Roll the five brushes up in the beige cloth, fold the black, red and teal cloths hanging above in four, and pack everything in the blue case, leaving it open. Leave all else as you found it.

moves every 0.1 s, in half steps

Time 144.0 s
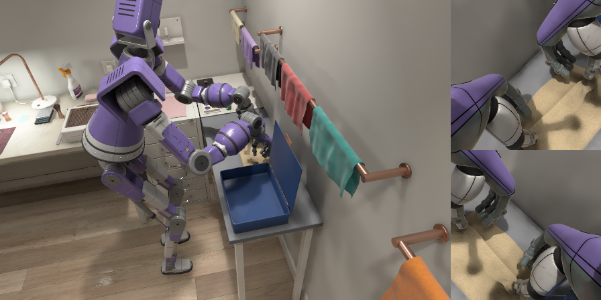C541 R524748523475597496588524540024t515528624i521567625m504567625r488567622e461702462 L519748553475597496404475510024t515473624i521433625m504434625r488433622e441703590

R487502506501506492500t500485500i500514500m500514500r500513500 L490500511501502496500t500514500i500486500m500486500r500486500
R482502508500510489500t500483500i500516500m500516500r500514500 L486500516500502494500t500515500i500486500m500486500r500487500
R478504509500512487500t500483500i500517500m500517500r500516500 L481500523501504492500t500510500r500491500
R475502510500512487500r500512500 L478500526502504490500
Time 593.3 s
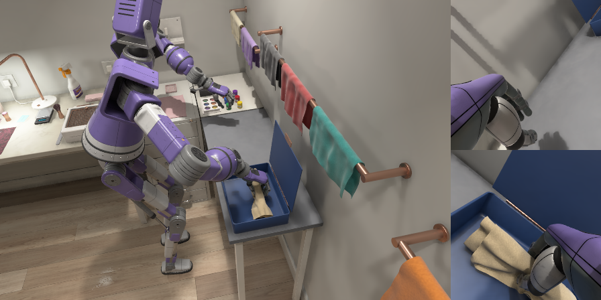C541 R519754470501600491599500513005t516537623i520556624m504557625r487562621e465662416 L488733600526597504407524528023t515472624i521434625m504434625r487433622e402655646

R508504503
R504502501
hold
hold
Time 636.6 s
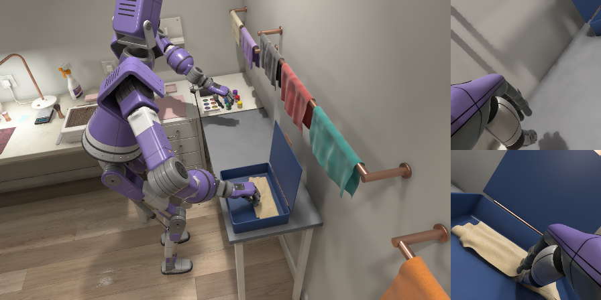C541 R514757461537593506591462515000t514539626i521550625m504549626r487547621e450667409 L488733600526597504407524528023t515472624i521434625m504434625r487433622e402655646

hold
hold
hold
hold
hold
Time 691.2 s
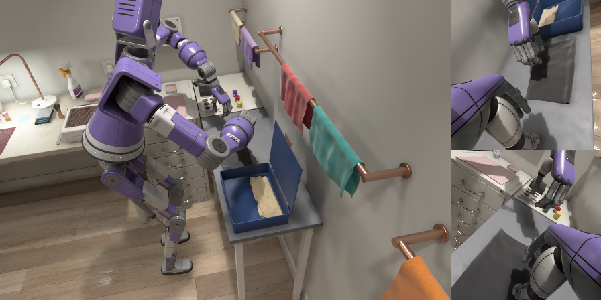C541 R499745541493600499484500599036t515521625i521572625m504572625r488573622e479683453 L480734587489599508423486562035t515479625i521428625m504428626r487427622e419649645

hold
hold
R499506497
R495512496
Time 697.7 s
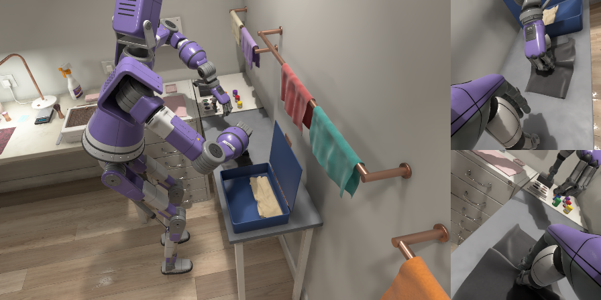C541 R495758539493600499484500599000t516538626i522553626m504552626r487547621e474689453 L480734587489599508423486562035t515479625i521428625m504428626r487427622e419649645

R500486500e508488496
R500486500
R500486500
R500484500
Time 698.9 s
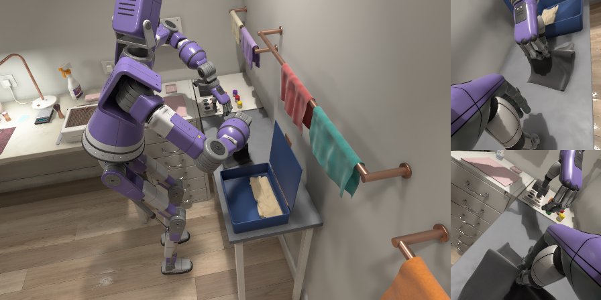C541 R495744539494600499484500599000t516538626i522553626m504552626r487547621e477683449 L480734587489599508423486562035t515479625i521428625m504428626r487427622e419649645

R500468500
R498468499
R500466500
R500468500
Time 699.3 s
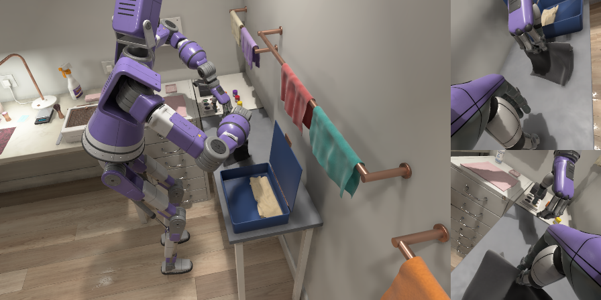C541 R495737539494600499484500599000t516538626i522553626m504552626r487547621e479681448 L480734587489599508423486562035t515479625i521428625m504428626r487427622e419649645

R500468500
R500466500
R500462500
R498458499
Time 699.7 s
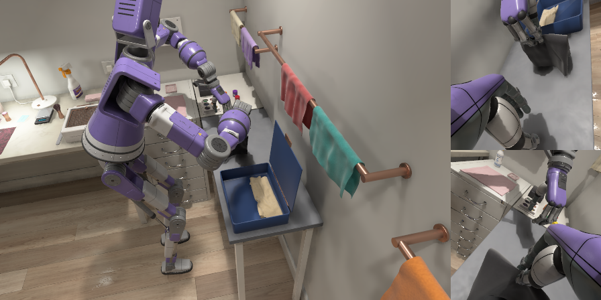C541 R495731539494600499484500599000t516538626i522553626m504552626r487547621e480678447 L480734587489599508423486562035t515479625i521428625m504428626r487427622e419649645

R499456497
R499454496e513474492
R499450497
R499450497
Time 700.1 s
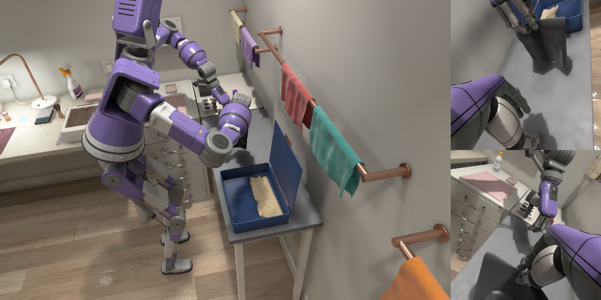C541 R494721539494600499484500599000t516538626i522553626m504552626r487547621e482673445 L480734587489599508423486562035t515479625i521428625m504428626r487427622e419649645

R499454497
R501460498
R501470498
R500480500
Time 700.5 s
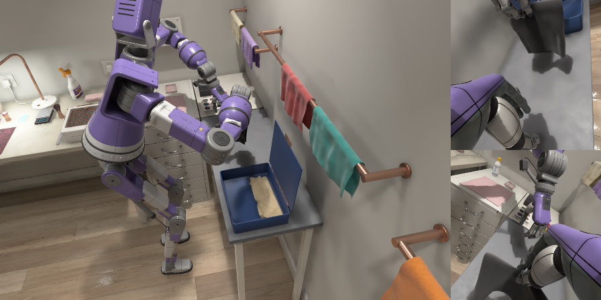C541 R494712538494600499484500599000t516538626i522553626m504552626r487547621e484670445 L480734587489599508423486562035t515479625i521428625m504428626r487427622e419649645

hold
R500496500
hold
hold
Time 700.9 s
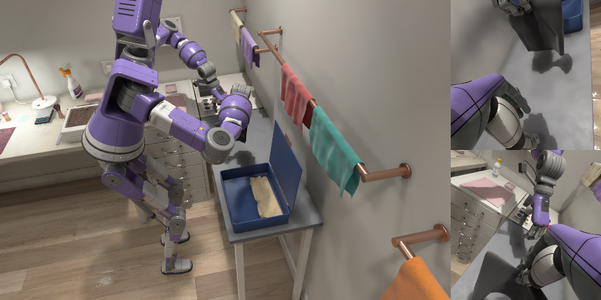C541 R494711538493600499484500599000t516538626i522553626m504552626r487547621e484670445 L480734588489599508423486562035t515479625i521428625m504428626r487427622e419649645

hold
hold
hold
hold
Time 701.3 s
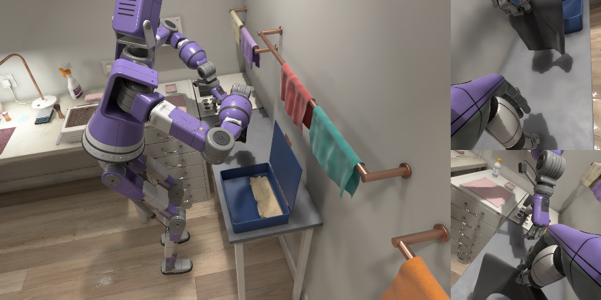C541 R494711538493600499484500599000t516538626i522553626m504552626r487547621e484670445 L480734587489599508423486562035t515479625i521428625m504428626r487427622e419649645

hold
hold
hold
hold
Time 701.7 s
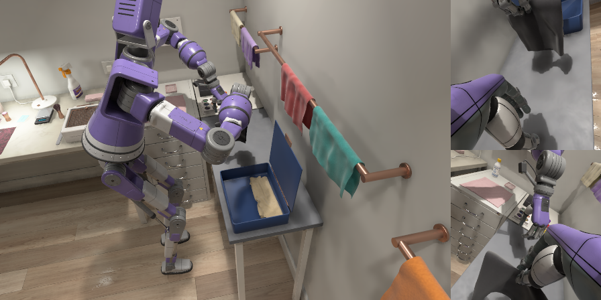C541 R494711538493600499484500599000t516538626i522553626m504552626r487547621e484670445 L480734587489599508423486562035t515479625i521428625m504428626r487427622e419649645

hold
hold
hold
hold
hold
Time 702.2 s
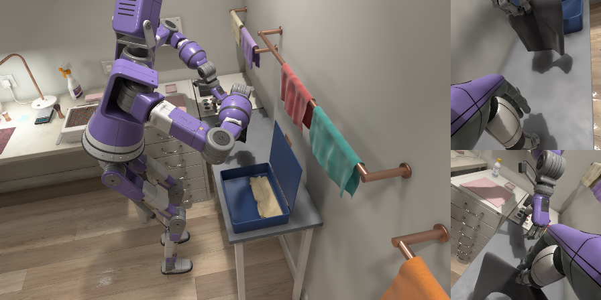C541 R494711538493600499484500599000t516538626i522553626m504552626r487547621e484670445 L480734587489599508423486562035t515479625i521428625m504428626r487427622e419649645

hold
hold
hold
R499504496
R502508490502500501500
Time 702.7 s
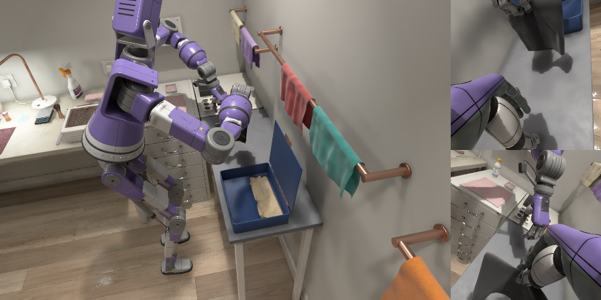C541 R494711538493600499484500599000t516538626i522553626m504552626r487547621e484670445 L480734588489599508423486562035t515479625i521428625m504428626r487427622e419649645

R504518478
R505524468504500499500
R506532460506500500500
R507534456506500500500
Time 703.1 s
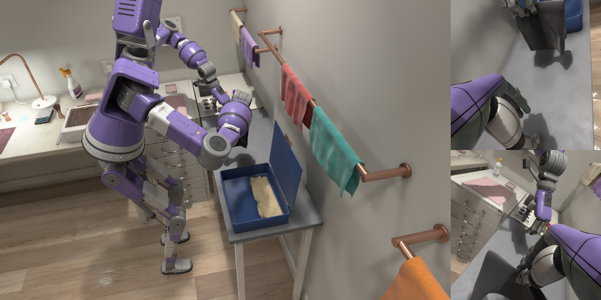C541 R495716532493600502484497599000t516538626i522553626m504552626r487547621e480671439 L480734587489599508423486562035t515479625i521428625m504428626r487427622e419649645

R507538451506500500500
R507538451506500500500
R507538451508502501500
R509536452508502501500
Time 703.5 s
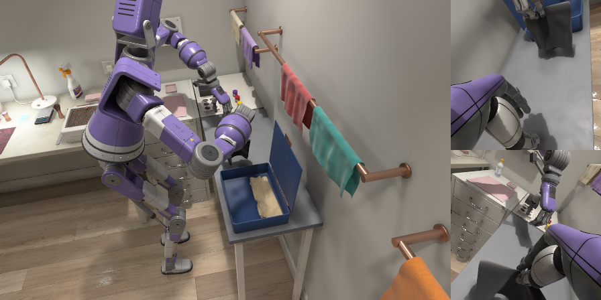C541 R496724523493600507484492598000t516538626i522553626m504552626r487547621e473673431 L480734587489599508423486562035t515479625i521428625m504428626r487427622e419649645

R508530454508500501500
R507526458508500501500
R507520464508500501500
R506516466508502501500
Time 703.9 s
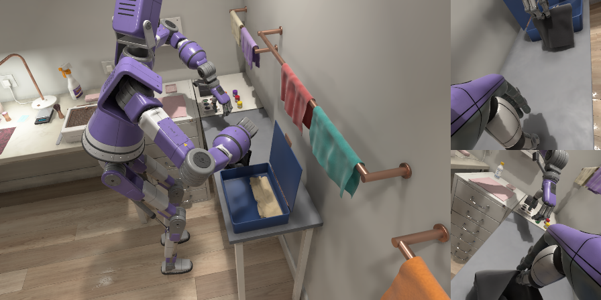C541 R498729514493599513485486598000t516538626i522553626m504552626r487547621e468674425 L480734587489599508423486562035t515479625i521428625m504428626r487427622e419649645

R505514468510500502500
R505514468510500502500
R506514472510500502500
R506514470510502502500e485496484
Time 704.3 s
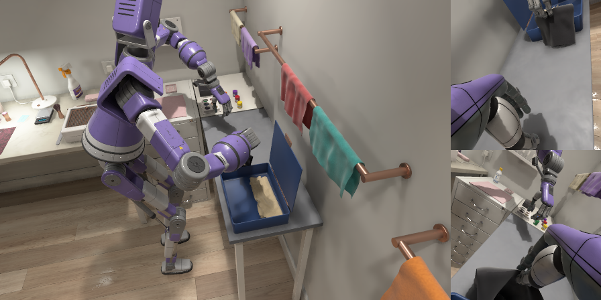C541 R499732508492598520485479597000t516538626i522553626m504552626r487547621e463674421 L480734587489599508423486562035t515479625i521428625m504428626r487427622e419649645

R503514474510502502500
R505514474510500502500
R504516476510500502500
R505516474510500502500
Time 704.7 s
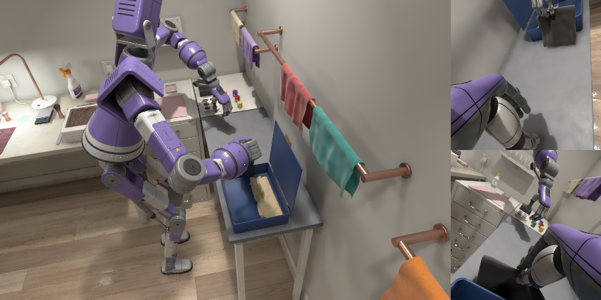C541 R500735503491596527486472595000t516538626i522553626m504552626r487547621e460675419 L480734587489599508423486562035t515479625i521428625m504428626r487427622e419649645

R503516474508500503500
R505514474508500503500
R505512474508500501500
R503510474506500500500
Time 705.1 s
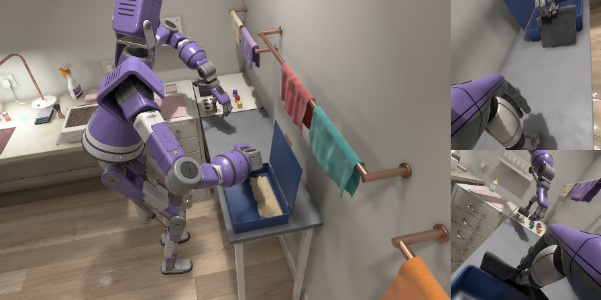C541 R501737498490594533486466593000t516538626i522553626m504552626r487547621e458676418 L480734587489599508423486562035t515479625i521428625m504428626r487427622e419649645

R504508472506502502500
R506506472
R506506472504500501500
R506506472504500499500
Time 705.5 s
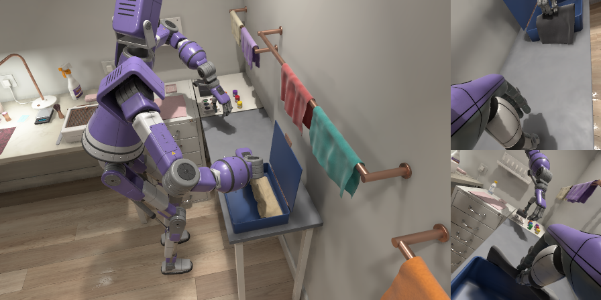C541 R502739493489593536487463592000t516538626i522553626m504552626r487547621e456676417 L480734587489599508423486562035t515479625i521428625m504428626r487427622e419649645

R504506472506500500500
R504506472
R505504474504500501500
R504504478504500501500
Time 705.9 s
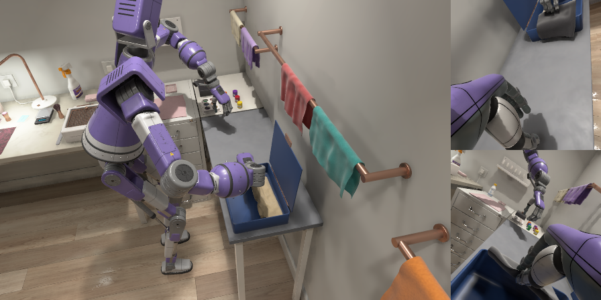C541 R502740487489591539488459591000t516538626i522553626m504552626r487547621e455677417 L480734587489599508423486562035t515479625i521428625m504428626r487427622e419649645

R503504486
R501504492
hold
R501500498
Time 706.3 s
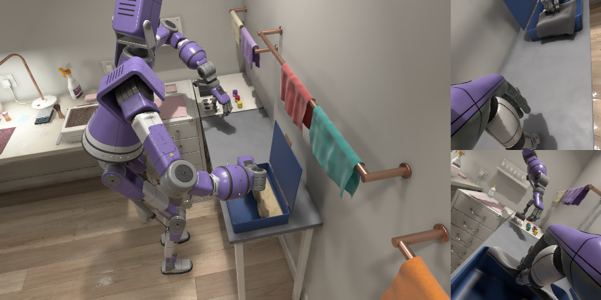C541 R503740485489591541488458590000t516538626i522553626m504552626r487547621e455677417 L480734588489599508423486562035t515479625i521428625m504428626r487427622e419649645

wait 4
R501500498
R500502494
R501504485502500501500
R501504479
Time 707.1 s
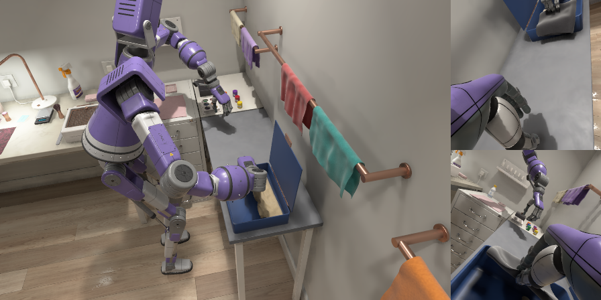C541 R503741483489591541488458590000t516538626i522553626m504552626r487547621e454677417 L480734588489599508423486562035t515479625i521428625m504428626r487427622e419649645

R502504475e503492497
R506506472
R505508470
R503508469
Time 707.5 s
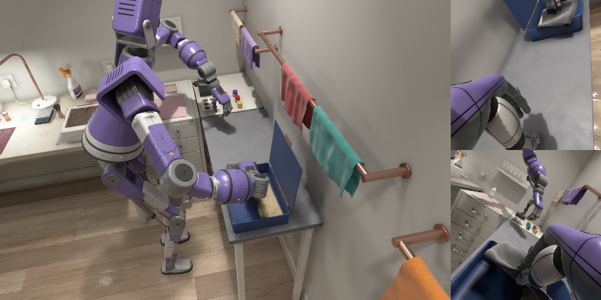C541 R504742479489590541488458590000t516538626i522553626m504552626r487547621e455676416 L480734588489599508423486562035t515479625i521428625m504428626r487427622e419649645

R505508468498500499500
R505510470
R505510470496500499500
R504510472496500501500
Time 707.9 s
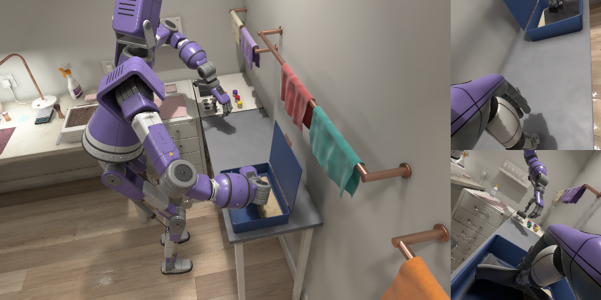C541 R504744472489591540488458590000t516538626i522553626m504552626r487547621e454676416 L480734587489599508423486562035t515479625i521428625m504428626r487427622e419649645

R505512470496500501500
R504512472496498499500
R504512472494500498500
R506510472494500500500
